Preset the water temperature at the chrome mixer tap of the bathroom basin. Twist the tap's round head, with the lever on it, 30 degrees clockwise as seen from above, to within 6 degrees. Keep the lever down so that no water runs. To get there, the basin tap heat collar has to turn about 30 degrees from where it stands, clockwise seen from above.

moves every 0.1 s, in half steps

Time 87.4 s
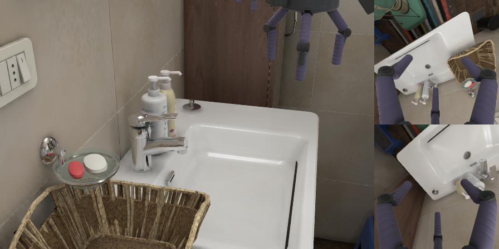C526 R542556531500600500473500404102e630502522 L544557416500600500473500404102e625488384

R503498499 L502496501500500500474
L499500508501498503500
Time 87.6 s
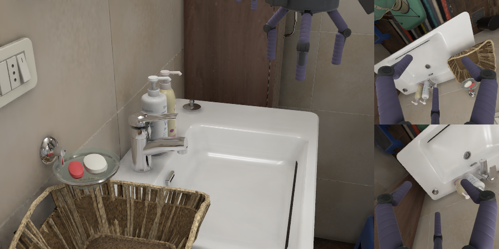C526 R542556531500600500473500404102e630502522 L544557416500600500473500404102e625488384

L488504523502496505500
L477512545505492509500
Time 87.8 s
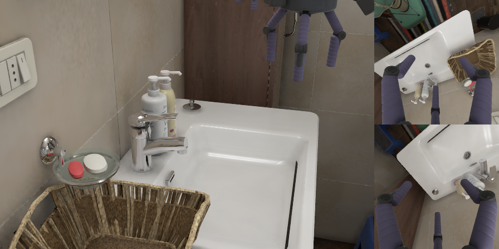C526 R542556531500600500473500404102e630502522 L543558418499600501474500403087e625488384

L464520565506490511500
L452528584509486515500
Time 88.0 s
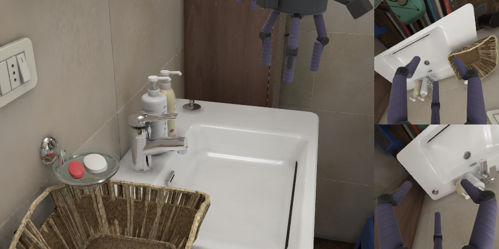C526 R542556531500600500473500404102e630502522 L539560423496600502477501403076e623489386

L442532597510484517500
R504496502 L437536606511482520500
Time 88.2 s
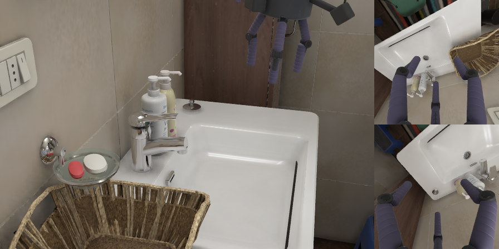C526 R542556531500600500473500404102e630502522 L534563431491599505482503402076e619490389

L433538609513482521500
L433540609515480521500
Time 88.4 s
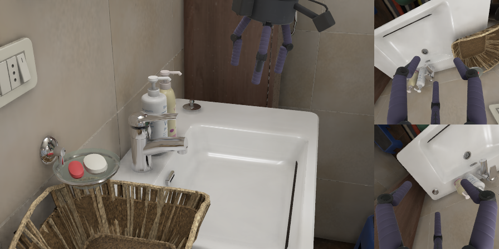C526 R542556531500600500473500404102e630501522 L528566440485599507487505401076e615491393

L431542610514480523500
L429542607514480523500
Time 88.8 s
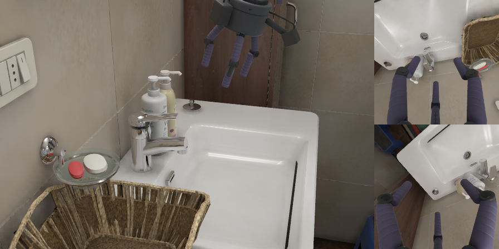C526 R542556531500600500473500404102e630501522 L516573457473596511497511401076e606496401

L424548600513482521500
L421550597514482523500
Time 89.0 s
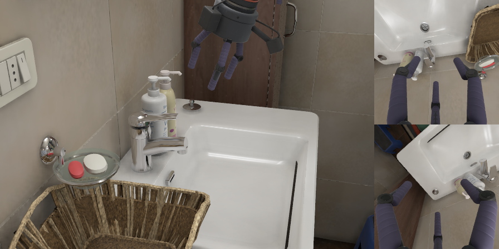C526 R542556531500600500473500404102e630501522 L510577465467594513502514401076e601499407

L420552594514482523500
L417554589514480523500
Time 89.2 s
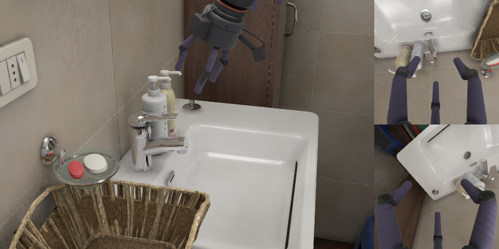C526 R542556531500600500473500404102e630501522 L503582472461591514506518402076e597503412

L415558584514480523500
L415558573512482522500
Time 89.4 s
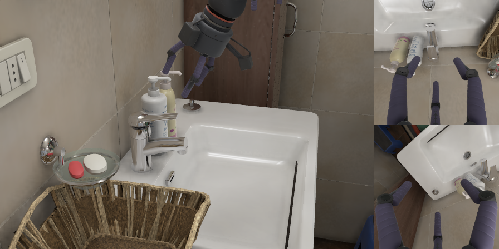C526 R542556531500600500473500404102e630501522 L496587479455588515510522403076e593508418

L419558559511484520500
L430550544510486517500
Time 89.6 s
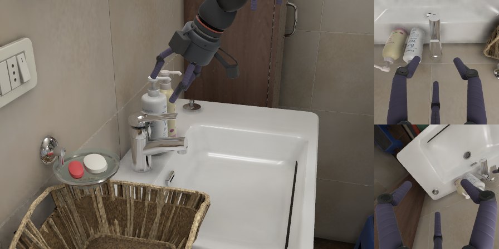C526 R542556531500600500473500404102e630501522 L489592484450585515513525404076e589514423

L445542529509488515500
L461528516
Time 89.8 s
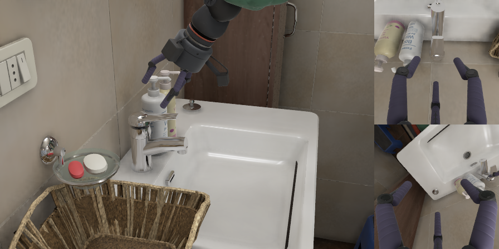C526 R542556531500600500473500404102e630501522 L485595487447583515515527405076e586519426

hold
hold
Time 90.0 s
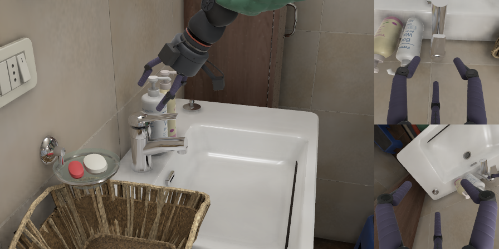C526 R542556531500600500473500404102e630501522 L483597487445582515516528405076e584521427

L498498499501498503500
hold
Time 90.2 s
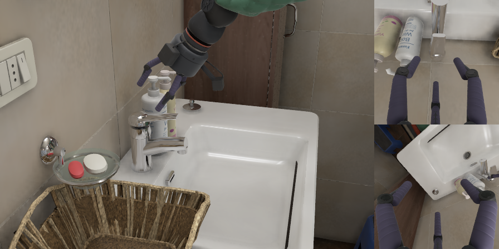C526 R543556531500600500473500404102e630501522 L483597487445582515516529406076e584521427

L503498499
hold
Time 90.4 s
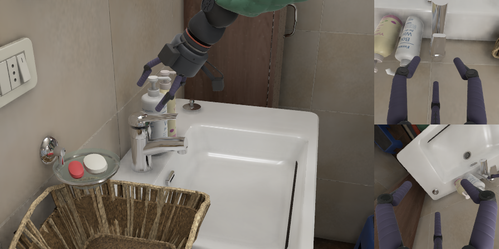C526 R542556531500600500473500404102e630501522 L483597487445582515516529406076e584521427

hold
L488508502
L474520504
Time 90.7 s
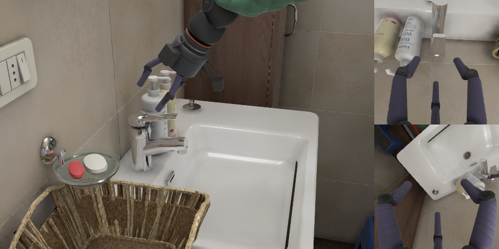C526 R543556531500600500473500404102e630501522 L482597487445582515516529406076e584522428

L462536508
L457548510
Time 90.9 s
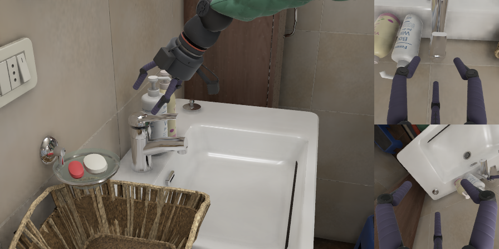C526 R543556531500600500473500404102e630501522 L479600488445582515516529406076e582525429

L461558510
L465562507
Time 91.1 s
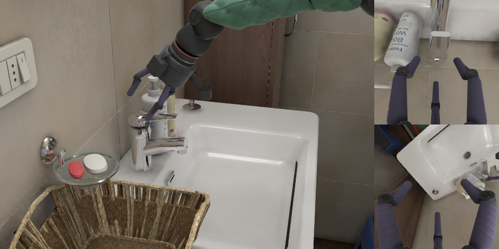C526 R542556531500600500473500404102e630501522 L476605489445582515516528406076e579530431

L474560504
L483552504
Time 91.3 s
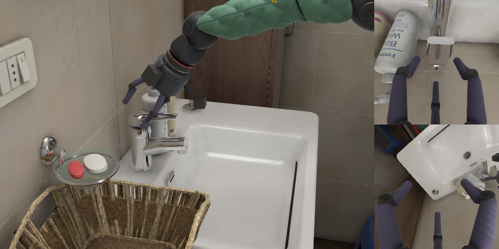C526 R542556531500600500473500404102e630501522 L473610490445582515517528406076e577535433

L490538502
L494526500
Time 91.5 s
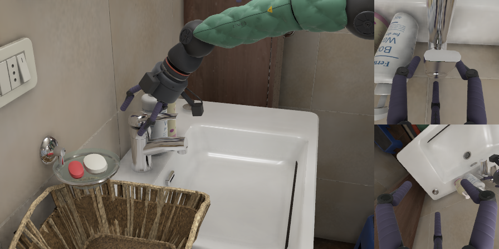C526 R542556531500600500473500404102e630501522 L472614490445582515516529406076e576538434

hold
hold
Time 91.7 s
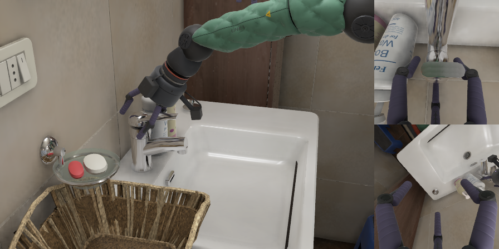C526 R542556531500600500473500404102e630501522 L471616490445582515516529406076e575540434

L503500499
L503498499500502500464
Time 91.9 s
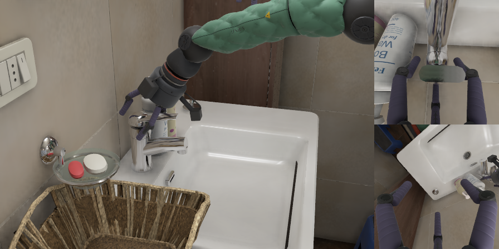C526 R542556531500600500473500404102e630501522 L471616490445582515516529406076e575540434

hold
hold
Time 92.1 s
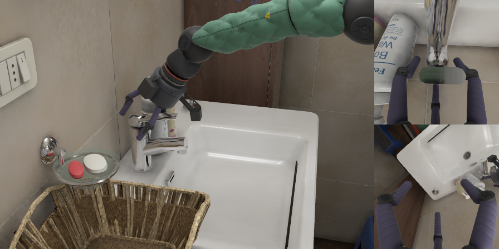C526 R542556531500600500473500404102e630501522 L471616490445582516516529405076e575540434

hold
hold
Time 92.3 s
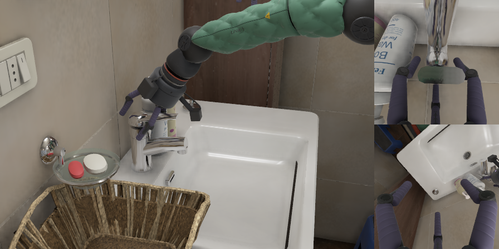C526 R542556531500600500473500404102e630501522 L471616490445582516516529405072e575540434

hold
hold
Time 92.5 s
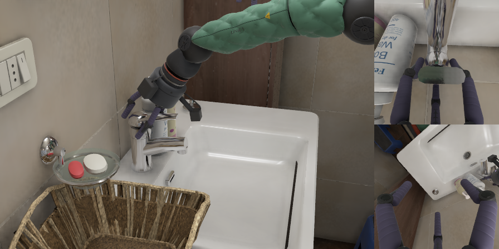C526 R542556531500600500473500404102e630501522 L471616490445582516516529405060e575540434

hold
hold
L503496499500506500500
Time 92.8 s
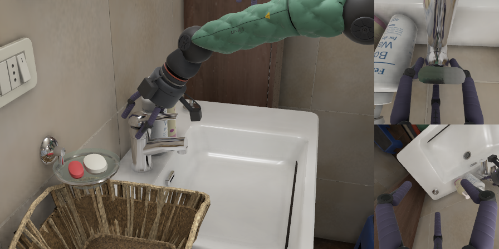C526 R542556531500600500473500404102e630501522 L471616490445582516516529405060e575540434

L503496499500514500500
L503496499500526500500
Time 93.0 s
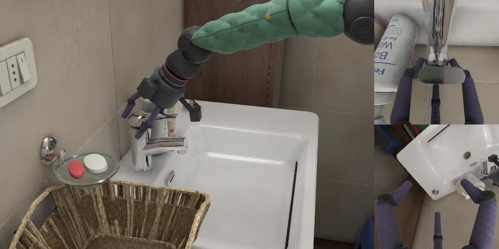C526 R542556531500600500473500404102e630501522 L471616490445582517513528405060e575540434

L504496500500536500500
L504496500500544500500
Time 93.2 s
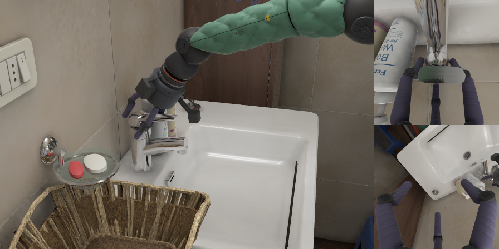C526 R542556531500600500473500404102e630501522 L471616490447582522505528404060e575539432

L504496500500546500500
L504496500502546501500
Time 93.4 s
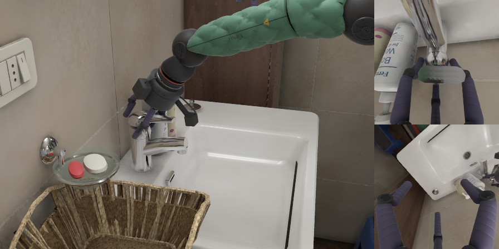C526 R542556531500600500473500404102e630501522 L471616490451582528492528404060e574539430

L504496500500544500500
L504496500500538500500
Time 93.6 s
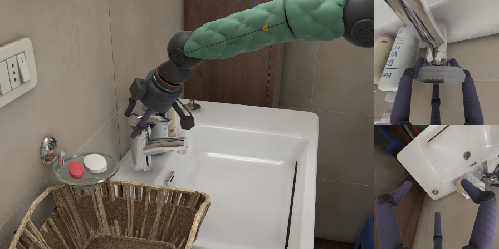C526 R542556531500600500473500404102e630501522 L471616490455582535480529406060e573540428

L504496500500532500500
hold
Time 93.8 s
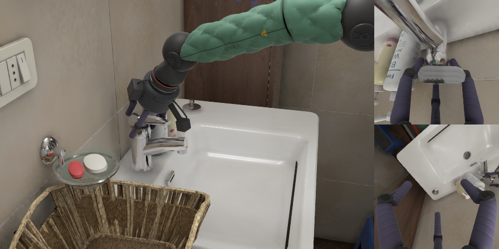C526 R542556531500600500473500404102e630501522 L471616491458582539471529409060e572541427

hold
L504496500500504500500
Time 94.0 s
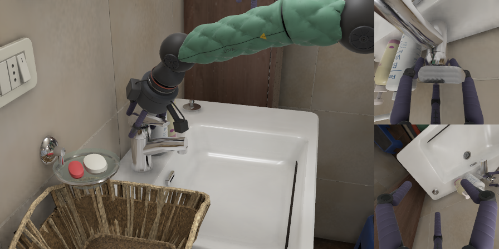C526 R542556531500600500473500404102e630501522 L471616491460582540468529410060e571542427

hold
hold
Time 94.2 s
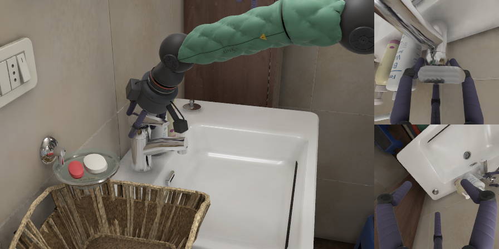C526 R542556531500600500473500404102e630501522 L471616491460582541467529410060e571542427

hold
L505496498500502500516
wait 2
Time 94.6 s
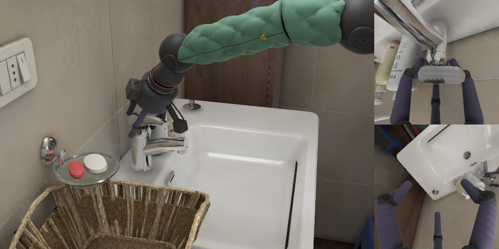C526 R542556531500600500473500404102e630501522 L471616491460582541467529410061e571542427

hold
L503496499
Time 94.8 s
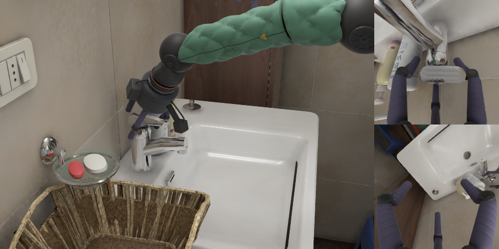C526 R543556531500600500473500404102e630501522 L472616491460582541466529410077e571542427

hold
L503492497
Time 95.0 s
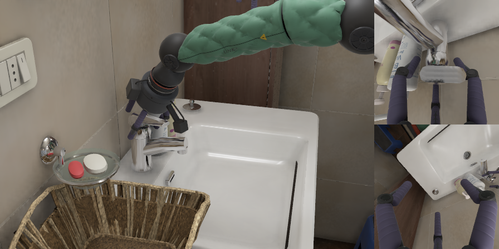C526 R542556531500600500473500404102e630501522 L472616491460582541466529410076e571542427

L505480493
L511460489
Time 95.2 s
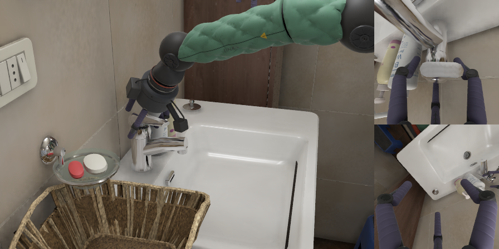C526 R542556531500600500473500404102e630501522 L472615490460582541466529410077e572541426

L518442484
L525426476
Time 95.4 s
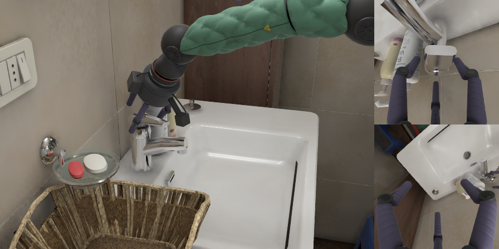C526 R542556531500600500473500404102e630501522 L473610489460582541466529410077e573538425

L534416466
L542410457
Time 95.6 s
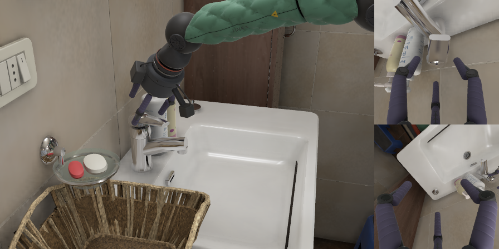C526 R542556531500600500473500404102e630501522 L475604486460582541466529410077e575532423

L549412449
L551422450500500500500
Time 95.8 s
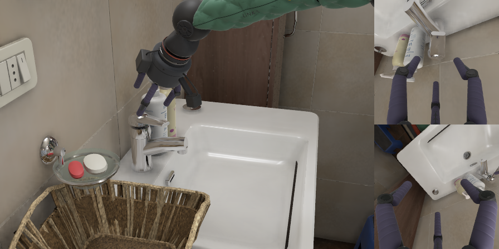C526 R542556531500600500473500404102e630501522 L479597482460582541466529410076e578525419

L547436455
L536456465
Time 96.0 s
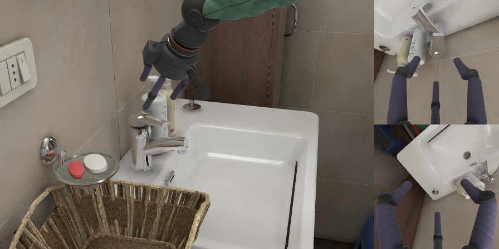C526 R543556531500600500473500404102e630501522 L483592479460582541466529410076e582519415

L522474479
hold
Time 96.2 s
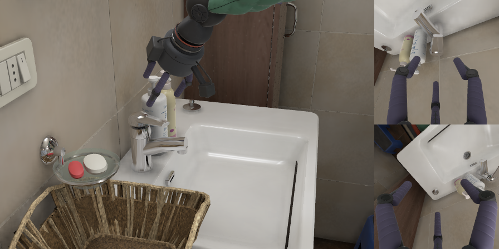C526 R543556531500600500473500404102e630501522 L485590477460582541466529410076e584516413

hold
hold
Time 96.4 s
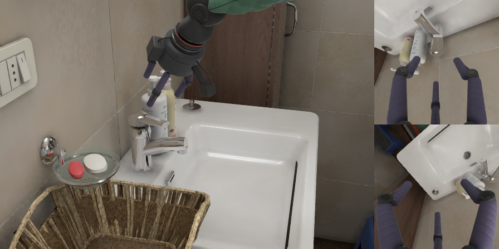C526 R542556531500600500473500404102e630501522 L485590477460582541466529410076e584516412

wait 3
L503494499
hold
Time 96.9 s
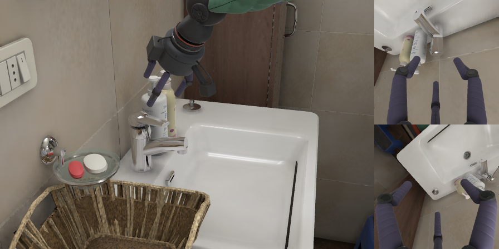C526 R542556531500600500473500404102e630501522 L485590477460582541466529410076e584516412

L505492498
hold
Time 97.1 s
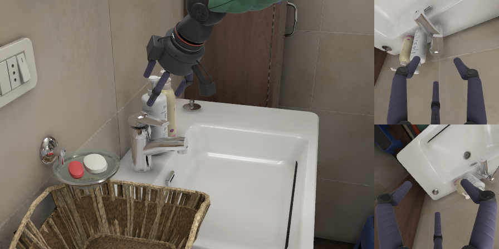C526 R542556531500600500473500404102e630501522 L485589477460582541466529410076e584515412

hold
hold
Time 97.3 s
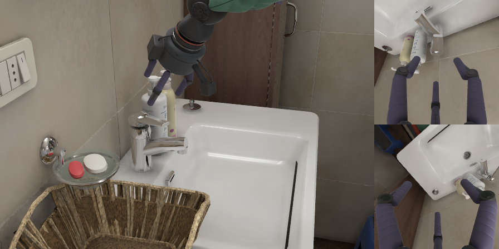C526 R542556531500600500473500404102e630501522 L485589477460582541466529410076e585515412

hold
hold
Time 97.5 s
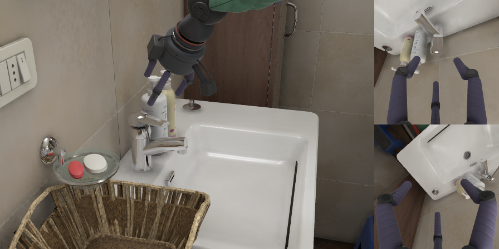C526 R542556531500600500473500404102e630501522 L485589477460582541466529410076e585515412

hold
hold
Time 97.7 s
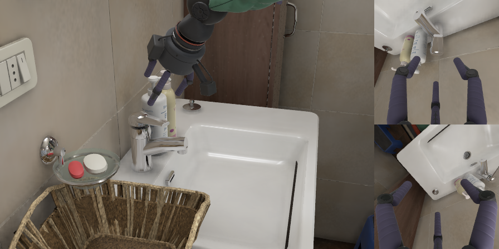C526 R542556531500600500473500404102e630501522 L485589477460582541466529410076e585515412

hold
hold
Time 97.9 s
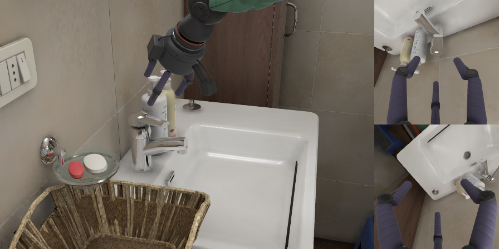C526 R542556531500600500473500404102e630501522 L485589477460582541466529410076e585515412

done
